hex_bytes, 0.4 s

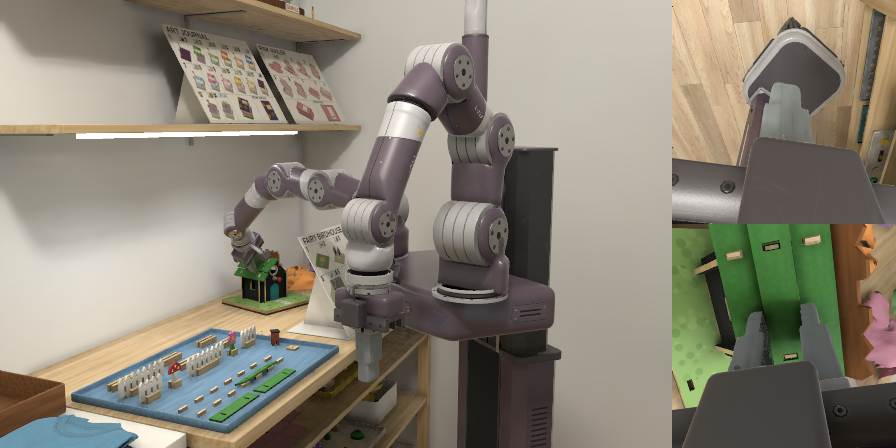R -250 417 2067, 17 66 73, 47 -70 53, 27. L 46 357 964, 0 100 0, -76 0 65, 0. Base. Camera 550, 0 14 99, 100 1 0

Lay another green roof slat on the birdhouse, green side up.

7FF7FA7FD8008008008E0800800800800800800FFF800800800
